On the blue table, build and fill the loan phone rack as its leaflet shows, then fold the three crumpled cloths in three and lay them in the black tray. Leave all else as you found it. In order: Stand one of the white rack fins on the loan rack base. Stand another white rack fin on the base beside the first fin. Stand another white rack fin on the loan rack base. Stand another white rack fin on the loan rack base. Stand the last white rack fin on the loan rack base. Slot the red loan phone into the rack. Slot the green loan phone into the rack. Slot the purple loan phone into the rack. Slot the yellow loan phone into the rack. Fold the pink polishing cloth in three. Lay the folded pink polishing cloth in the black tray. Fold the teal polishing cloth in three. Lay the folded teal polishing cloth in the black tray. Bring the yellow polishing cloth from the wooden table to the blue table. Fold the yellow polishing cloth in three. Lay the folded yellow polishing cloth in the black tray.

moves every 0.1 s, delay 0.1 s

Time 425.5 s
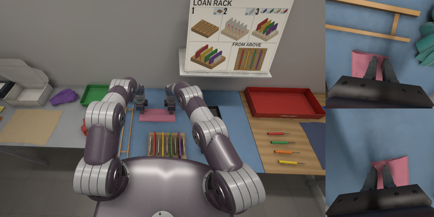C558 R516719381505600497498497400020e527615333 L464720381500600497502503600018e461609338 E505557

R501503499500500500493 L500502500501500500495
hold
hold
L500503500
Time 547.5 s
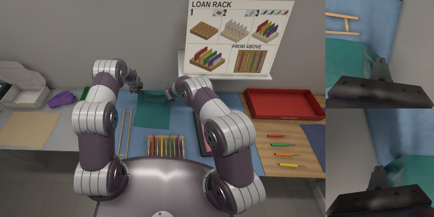C558 R516690399506579561493561421002e526590321 L460690403503594533508466594003e457585335 E505557

R502511509 L501511509
R502510508 L501510508502500500500
R501510507 L501510507
R501509506 L501508505
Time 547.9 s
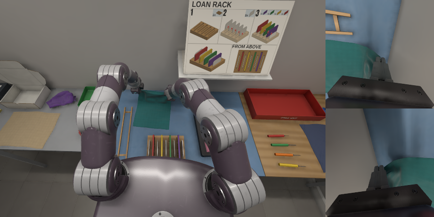C558 R516695403506579561493562421002e526597324 L460696408503593536508464593003e457592337 E505557

R501507504 L500506504501499500500
R501503501 L500504501
L500500500501500500500
hold
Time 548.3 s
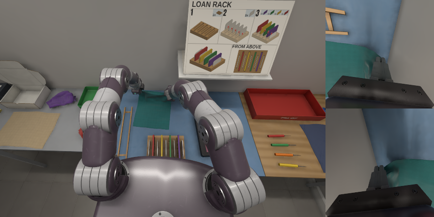C558 R516699405506579561493562422002e526601325 L460699410503593537508463593003e457596338 E505557

hold
hold
hold
hold
R501498498 L501498498
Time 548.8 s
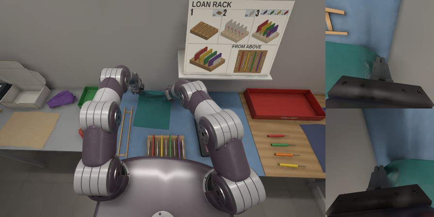C558 R516699405506579561493562422002e526601325 L460699410503593537508463593003e457596338 E505557

hold
R501499498
hold
hold
B496500500
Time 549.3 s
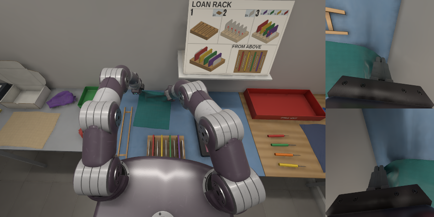C558 R516699405506579561493562422002e526601325 L460699410503593537508463593003e457596338 E505557

B484500500
B470500500
B465500500
B473500500
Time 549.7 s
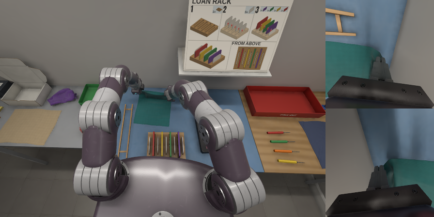C558 R516699403505579561493561421002e526600325 L460699408503593537508463593003e457595338 E505557

B488500500
hold
hold
hold
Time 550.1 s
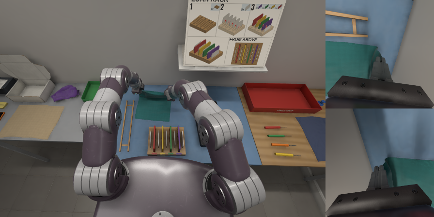C558 R516699406506579562493562422002e526601326 L460699411503593537508463593003e457596339 E505557

hold
hold
hold
hold
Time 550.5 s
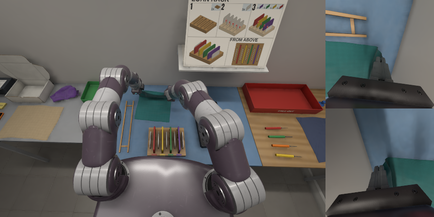C558 R516698405506578562493562422002e526601326 L460698410503593537508463592003e457595339 E505557

hold
hold
hold
hold
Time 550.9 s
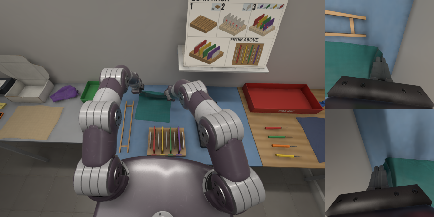C558 R516699405506579561493562422002e526601325 L460699410503593537508463593003e457596338 E505557

hold
hold
R501502495501500500500 L500501495
R500504490 L500503490
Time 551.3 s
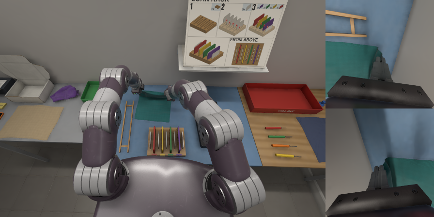C558 R516699405506579562493562422002e526601325 L460699410503593537508463593003e457596338 E505557

R500505488502500500500 L500505488501500500500
R500506487503500500500 L500506488
R500508487 L500507487501500500500
R500509487502500500500 L500508488
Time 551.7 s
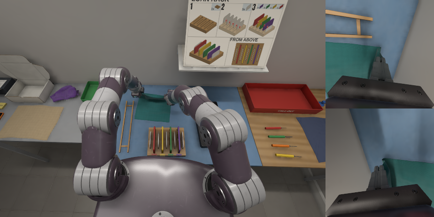C558 R516702400506577564493564424002e526604321 L460702405503592538508462592003e457595337 E505557

R500510488503500500500 L499511488501500500500
R500511488 L499511488
R499512488502500500500 L499511489501500500500
R500512489503500500500 L500512489501500500500
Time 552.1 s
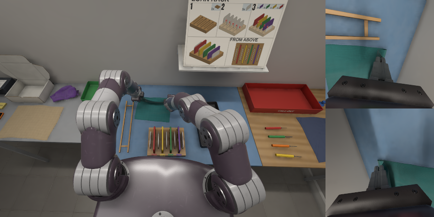C558 R516707395506575566493566425002e526608317 L460707400503592539508461592003e457596336 E505557

R500511490 L500512490
R500510491502500500500 L500510491501500500500
R500510492502500500500 L499509492
R500508492502500500500 L500507493501500500500
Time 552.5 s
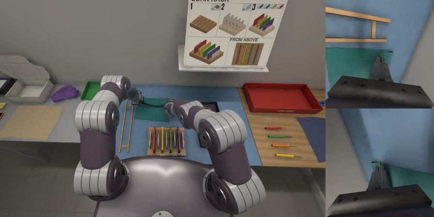C558 R515712391506573568493569428002e526614313 L459712396504592540508460591003e457601334 E505557

R501504495 L500504495501500500500
hold
hold
R500499499
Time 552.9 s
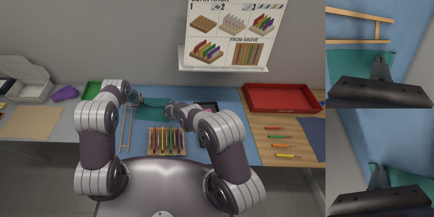C558 R515714390506572569493569428002e526617311 L459714395504591541508459591003e456603332 E505557

hold
hold
R501498497 L500497499
R501497494 L500495499
R501496493 L500494499
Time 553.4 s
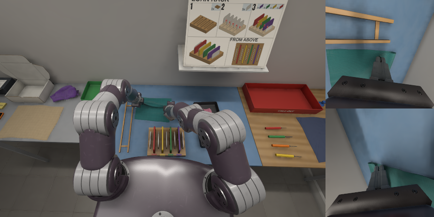C558 R515714389506572569493569428002e526616311 L459713395504591541508459591003e456603332 E505557

R501497492 L500494499
R500496492 L500494500
R501497492500499499500 L500494500
R501497493 L500494499
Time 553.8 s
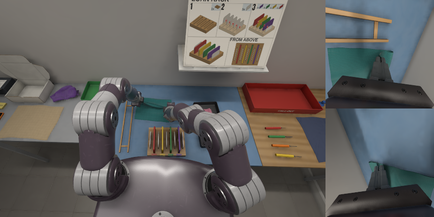C558 R515712387506572569493570429002e526614309 L459711395504591540508459591003e456601332 E505557

R501497493 L500494499
hold
hold
hold
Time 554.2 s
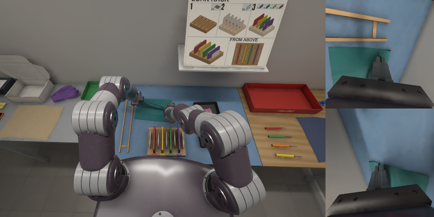C558 R515712385506572569494570428002e526613308 L460710396504591540508459591003e456599332 E505557

R501498499 L499498499
R501490498497500500500 L499492497497500501500
R500482496493500501500 L499486494494500501500
R500479495490500501500 L499482492493500501500
R501478495490500501500 L499482491492499501500
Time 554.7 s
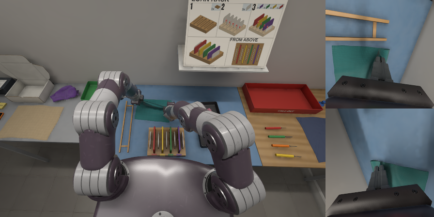C558 R515708384505575566494566425002e526608309 L460707395503593536509463593003e457594335 E505557

R500479493489500501500 L499483489492499501500
R500481492488500501500 L499484488492500501500
R500484491488500500500 L499487488492500501500
R500487490488500501500 L499490486492500501500
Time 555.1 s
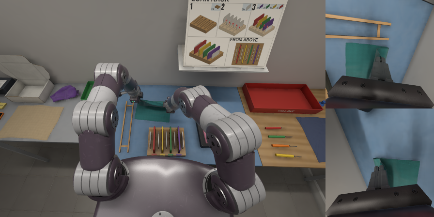C558 R514700382504585553493553415002e525593315 L459699391502597526509474596003e457587335 E505557

R500490487488500501500 L499491484492500500500
R500491484487500501500e498486510 L499492482491500500500e499490502
R501493482487500501500 L499493481492500501500
R500494481487500501500 L499495480493500501500
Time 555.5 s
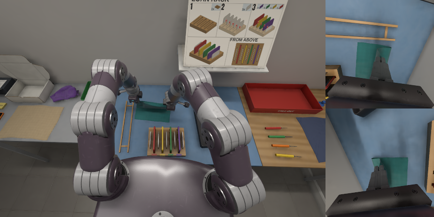C558 R514695377504593537492537408002e524582321 L459696384502599514509486599003e457583334 E505557

R500497481489500501500 L499497481494500501500
R499499482490500501500 L499498482495499501500
R499501483490500501500 L499500484496500500500
R499502485491500501500 L499502485497500500500
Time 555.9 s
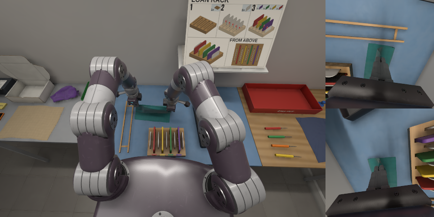C558 R514694369502598521491521403002e524578323 L458695377500600505508495599003e457580333 E505557

R500504486492500501500 L499504486
R500504487493500501500 L500505487498500501500
R499506488493500501500 L500506488
R499507489494499500500 L500507489499500500500
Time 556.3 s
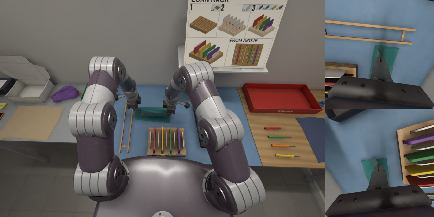C558 R513696364501600509491509401002e524579324 L457697371500600502509498600003e457580333 E505557

R500507489495500500500 L499507490499500500500
R500506490496500501500 L499507491
R501504494 L500504494
hold
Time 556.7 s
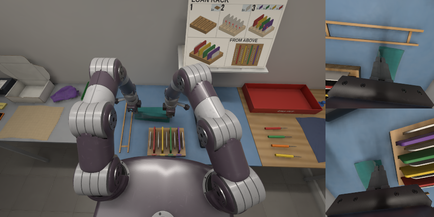C558 R512699359500600501491501400002e524582325 L457701367500600500509500600003e456581333 E505557

hold
hold
R500499495 L500501498
R500500491 L500502497
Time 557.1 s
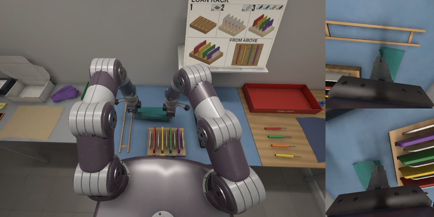C558 R512700359499600500491500400002e524582325 L457701366500600500509500600003e456581333 E505557

R500501490 L500502496
R500501490 L500502496
R500502491499500500500 L500503496
R500504492 L501503495
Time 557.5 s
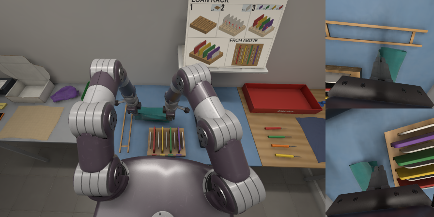C558 R512700355500600500492500400002e523581325 L457702365500600501509499600003e456582333 E505557

R501506494498500500500 L501503495
R501506495497500500500 L500502496
hold
hold
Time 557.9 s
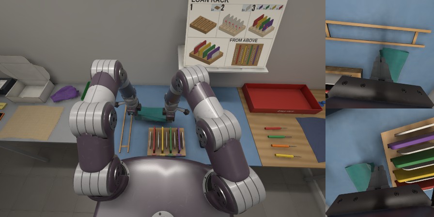C558 R512703353500600497492497400002e523583325 L457704364500600501509499600003e456583333 E505557

hold
R501504496498500500500 L500500497
R500508494496500500500 L501501496
R500508496496500501500 L501501497
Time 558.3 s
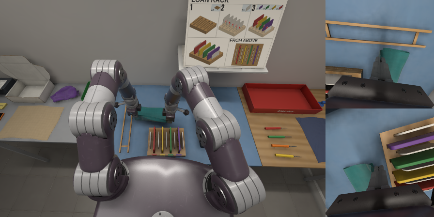C558 R512704352500600495492495400002e522584326 L457704363500600500509500600003e456583333 E505557

R500506497
R501502500
R501499502 L500499500
R501496506501500500500 L500498503
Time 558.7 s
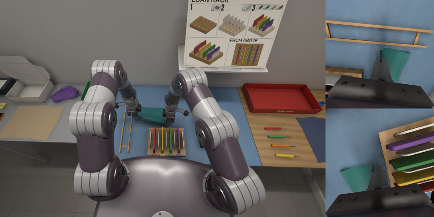C558 R512707352499600492492492401002e523587327 L457705363500600500509500600003e456583333 E505557

R502494510502500499500 L501498505
R502495513503500499500 L501499506
R502497513504500500500 L501499508
R502498513504500500500 L501499510
